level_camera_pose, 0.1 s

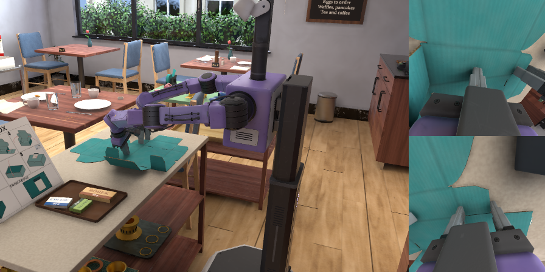R -291 706 1746, -3 100 -7, 33 8 94, 61. L -352 705 1579, 13 91 39, 31 -41 86, 0. Base. Camera 722, 1 36 93, 100 -3 0
R427676686497600493533508594061 L412676645513591539531459586000 B500500500

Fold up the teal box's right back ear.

R426672685494599484533517593060 L412678645513591539531459586000
